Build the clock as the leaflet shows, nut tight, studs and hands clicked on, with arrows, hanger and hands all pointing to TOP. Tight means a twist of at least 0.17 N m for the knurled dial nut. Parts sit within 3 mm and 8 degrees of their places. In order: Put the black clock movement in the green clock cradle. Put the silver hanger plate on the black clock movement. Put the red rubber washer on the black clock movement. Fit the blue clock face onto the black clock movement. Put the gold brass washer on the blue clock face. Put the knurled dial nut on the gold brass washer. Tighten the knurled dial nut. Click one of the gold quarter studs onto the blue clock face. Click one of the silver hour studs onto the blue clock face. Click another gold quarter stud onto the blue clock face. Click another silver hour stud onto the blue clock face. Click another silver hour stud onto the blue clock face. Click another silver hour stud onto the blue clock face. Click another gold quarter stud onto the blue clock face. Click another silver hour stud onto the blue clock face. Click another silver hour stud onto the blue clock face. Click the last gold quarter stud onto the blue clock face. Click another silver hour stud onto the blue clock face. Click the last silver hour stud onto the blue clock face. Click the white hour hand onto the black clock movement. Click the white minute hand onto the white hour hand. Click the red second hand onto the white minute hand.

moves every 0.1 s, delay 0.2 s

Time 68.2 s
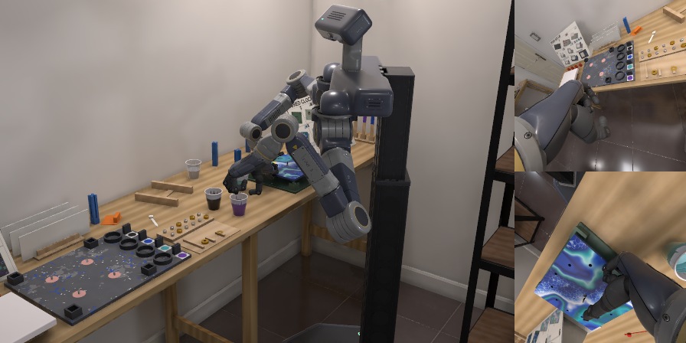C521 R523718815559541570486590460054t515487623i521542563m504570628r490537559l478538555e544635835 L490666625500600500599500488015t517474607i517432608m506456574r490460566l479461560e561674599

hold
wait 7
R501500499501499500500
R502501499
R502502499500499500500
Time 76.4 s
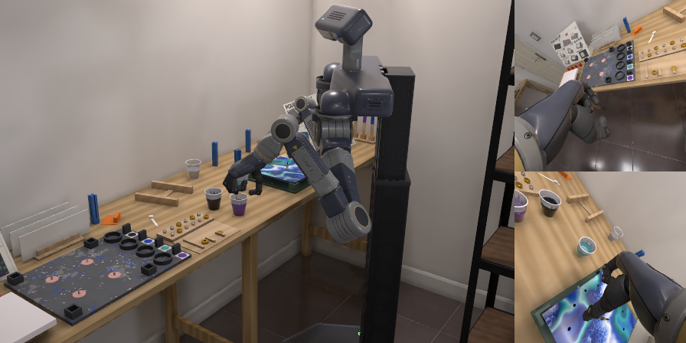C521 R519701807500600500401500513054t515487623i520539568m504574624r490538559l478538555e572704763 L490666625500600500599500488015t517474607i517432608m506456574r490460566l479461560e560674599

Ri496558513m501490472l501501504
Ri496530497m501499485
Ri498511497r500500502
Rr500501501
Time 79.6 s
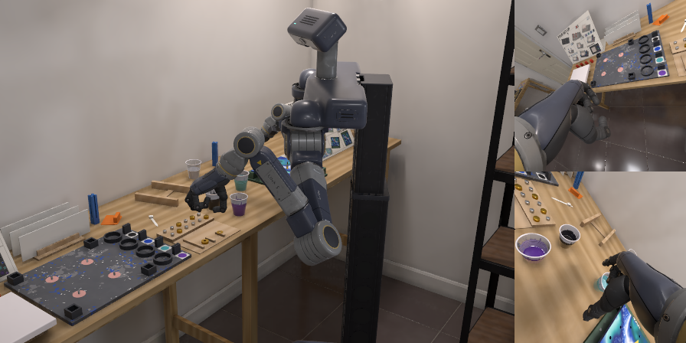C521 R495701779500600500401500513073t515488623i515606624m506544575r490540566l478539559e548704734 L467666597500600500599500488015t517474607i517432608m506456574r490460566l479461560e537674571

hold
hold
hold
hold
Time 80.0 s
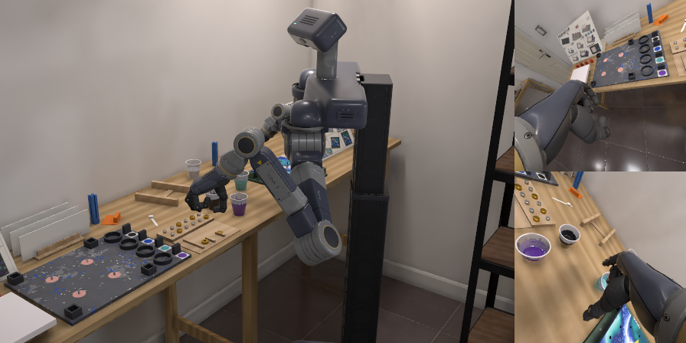C521 R495701779500600500401500513073t515488623i515606624m506544575r490540566l478539559e548704734 L467666597500600500599500488015t517474607i517432608m506456574r490460566l479461560e537674571

hold
Re496500498
hold
R499501495t500512502i499494502
R496504483500499500500t500516501i499488502
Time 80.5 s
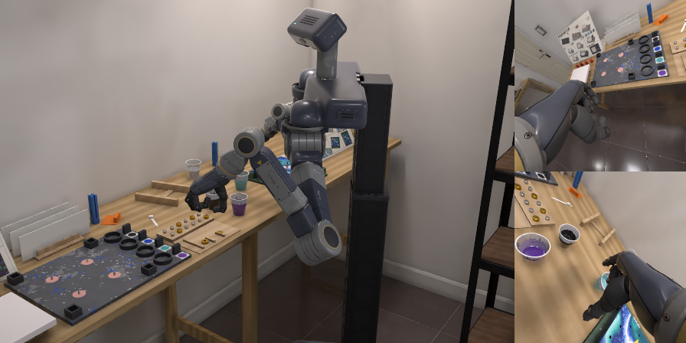C521 R496701779500600500401500513073t515488623i515606624m506544575r490540566l478539559e547704734 L467666597500600500599500488015t517474607i517432608m506456574r490460566l479461560e537674571

R492506469500498500500t500515498i500488501
R486509455500497500500t500510493i500489497e531494473
R483511446500496500500t501511486i500490491
R483512443500496501500t501510485i501487482
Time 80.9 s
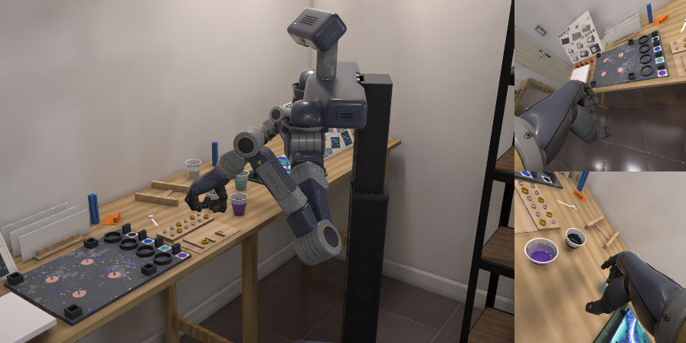C521 R493702772501600500401501511051t515503624i515594626m506544575r490540566l478539559e551704728 L467666597500600500599500488015t517474607i517432608m506456574r490460566l479461560e537674571

R483512442500496501500t501512489i501489485
R482512442500495501500t500505495i501490492
R482513442499496501500i500497498
R482513442499496500500t501504499i501495500
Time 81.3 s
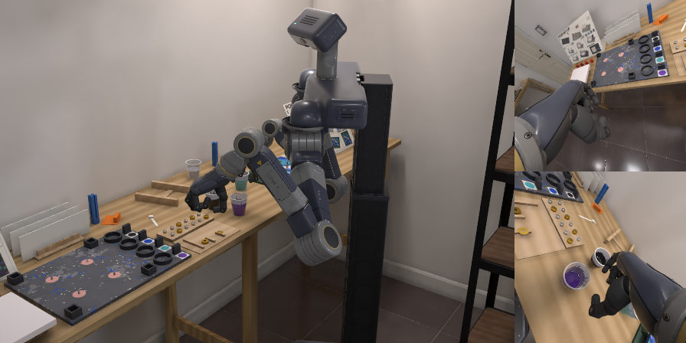C521 R485708746501600501400501505029t516516608i516578609m506544575r490540566l478539559e568699720 L467666596500600500599500488015t517474607i517432608m506456574r490460566l479461560e537674571

R482512442499496500500t500504499i500497499m500500499
R482512443499496501500t501500500i500499500
R483511445500496501500t500499500i500498500
R485510452500496501500t500507498i501491497m500500498r500500498l501501498
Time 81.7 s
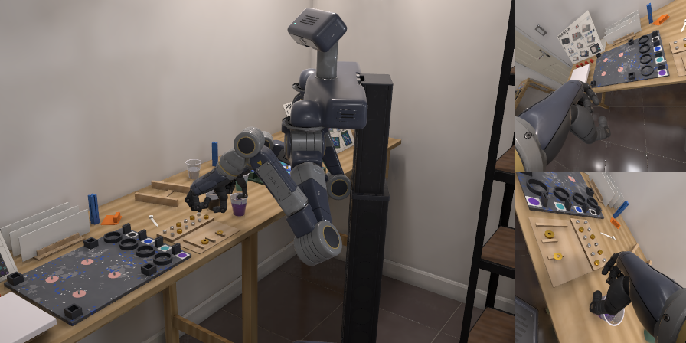C521 R477713720501600500400501499021t517522606i517571607m506544575r490540566l478539559e569700728 L467666596500600500599500488015t517474607i517432608m506456574r490460566l479461560e537674571

R488510463t500503500i500499500m500500501r499500500l501500500
R494512478499499500500m500500501r500500501l500500501
R498512490t500498501
R500506497
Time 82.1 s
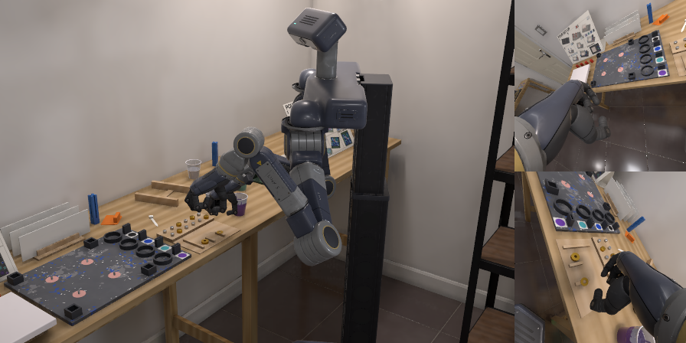C521 R470719699500600501400500493015t517525605i518566606m506544573r490540565l479539558e555704737 L467666596500600500599500488015t517474607i517432608m506456574r490460566l479461560e537674571

hold
hold
hold
hold
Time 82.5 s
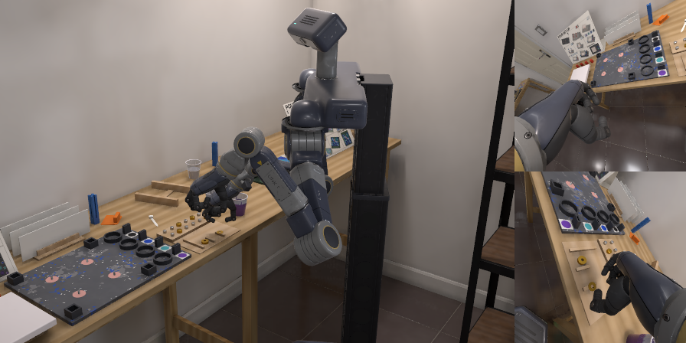C521 R469722696500600500400500493019t517524606i517570607m506544574r490540566l478539560e554704737 L467666596500600500599500488015t517474607i517432608m506456574r490460566l479461560e537674571

hold
hold
R501499502
hold
hold
R501500501
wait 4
R500504501500491500500
R500508502499482500500
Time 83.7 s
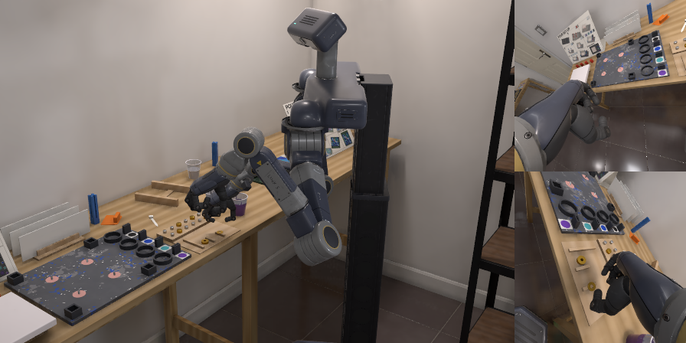C521 R469722696500600500400500493019t517524606i517570607m506544574r490540566l478539560e554704737 L467666596500600500599500488015t517474607i517432608m506456574r490460566l479461560e537674571

R500511503499478500500
R499512502500476501500
R499512502500478501500
R500513502499482500500
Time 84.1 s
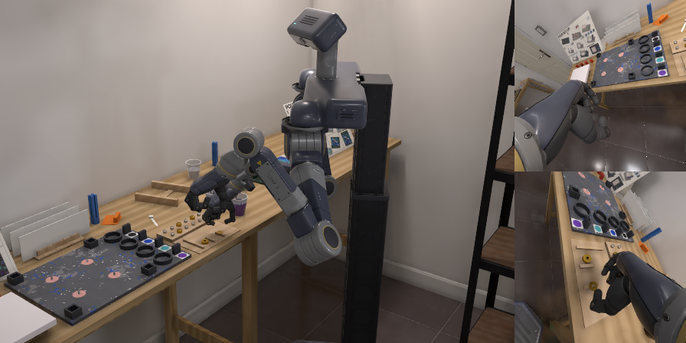C521 R468725696501600500404500471019t517524606i517570607m506544574r490540566l478539560e558703735 L467666596500600500599500488015t517474607i517432608m506456574r490460566l479461560e537674571

R500513502499489500500
R500510501
R502506501
R502501501
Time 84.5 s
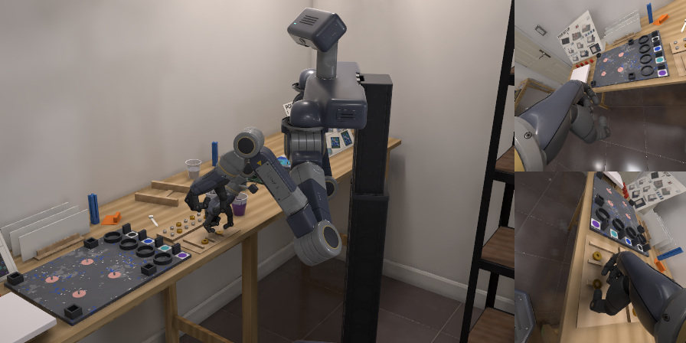C521 R468730697500600499415500447019t517524606i517570607m506544574r490540566l478539560e559703734 L467666596500600500599500488015t517474607i517432608m506456574r490460566l479461560e537674571

hold
hold
Rt501504500i501496500
Rt501505500
Ri501495500
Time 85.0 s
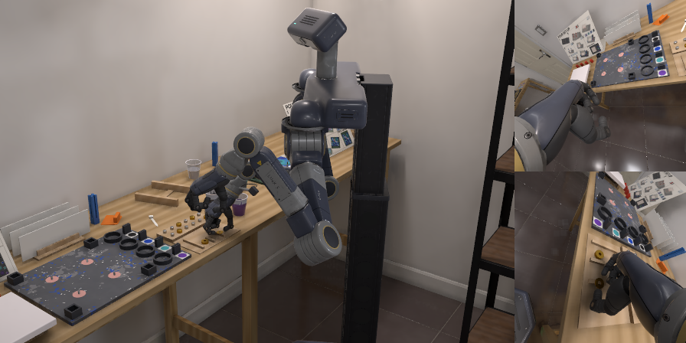C521 R468732697500600499416500446019t517524606i517570607m506544574r490540566l478539560e559703733 L467666596500600500599500488015t517474607i517432608m506456574r490460566l479461560e537674571

Ri500496500
Rt500501500i500496500
Rt500502500i500496500
Rt500503500i500496500
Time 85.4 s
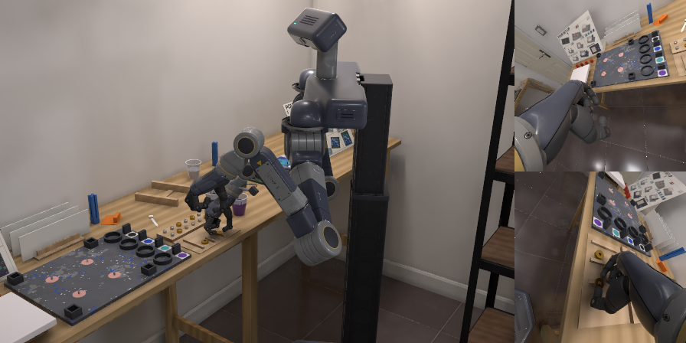C521 R468732697500600499416500446011t518528606i518565607m506544574r490540566l478539560e559703733 L467666596500600500599500488015t517474607i517432608m506456574r490460566l479461560e537674571

Rt500504500i500496500
Rt500499500i500499500
Rt500502499i500497499m500500499r500500498l501500499
Rt501503498i501496498m500500497r500500497l501500497
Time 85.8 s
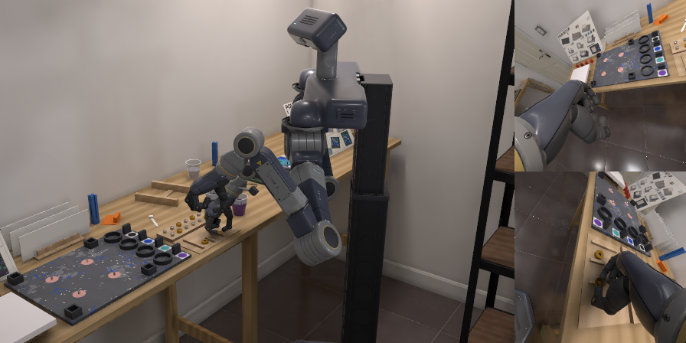C521 R468732697500600499416500446007t517531607i518561608m506544574r490540566l478539560e559703733 L467666596500600500599500488015t517474607i517432608m506456574r490460566l479461560e537674571

R501497501t501504498
R501492501t500504498i501496498m500500497r500500497l501500497
R501481501500501500500m500500497r500500497l500500497
R502470504500503500500m500500497
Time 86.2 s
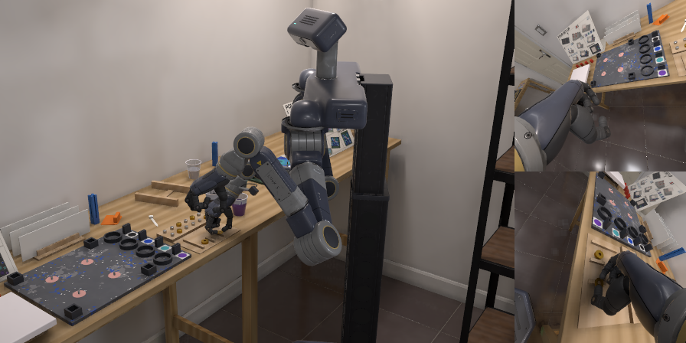C521 R468732697500600499416500446007t518531606i518561608m506544572r490540564l479539557e559703733 L467666596500600500599500488015t517474607i517432608m506456574r490460566l479461560e537674571

R508461516500506500500t499502499m500500497r500500497l500501498
R515459531500508500500m500500497r500501498
R522471546500509500500i500497499l500501499
R527486556500510500500i500496499e530492473
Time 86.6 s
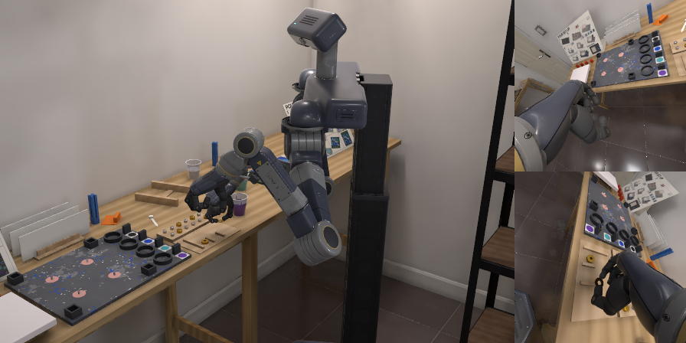C521 R469720700500600499413500451006t518531606i518561608m506544568r491540560l479539554e556704735 L467666596500600500599500488015t517474607i517432608m506456574r490460566l479461560e537674571

R529494560500510499500r499501500e528490468
R529496560501509499500t500503498i501495497r499501499e517490470
R528497560501509499500i501495497m500501499l500501499
R528498561500510499500
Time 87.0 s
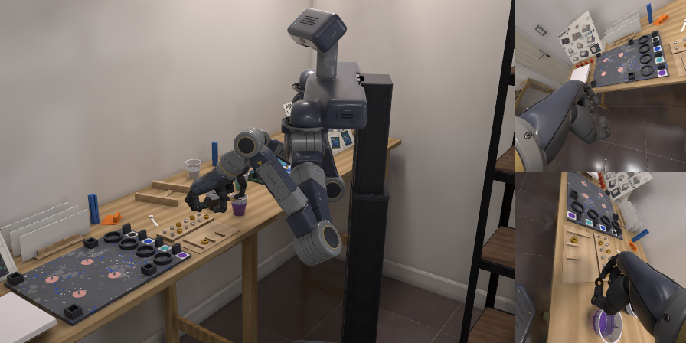C521 R479711722500600499407499464006t518531607i518561609m506544566r490541559l479540553e567701725 L467666596500600500599500488015t517474607i517432608m506456574r490460566l479461560e537674571

R529497561500510500500t499503498r500501499
R529496562501510500500m500500499
R529497561501509499500
R529498561500509499500
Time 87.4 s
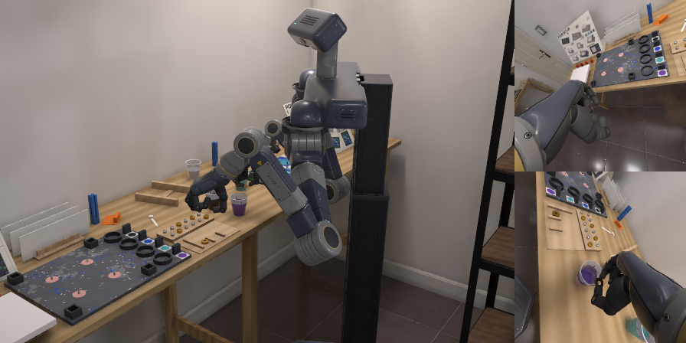C521 R492709748499600499402499478007t518531607i518561608m506545565r490542558l478541553e565699716 L467666596500600500599500488015t517474607i517432608m506456574r490460566l479461560e537674571

R528497562500510500500
R527497558500510500500
R520498540500506499500
R511499521501503499500
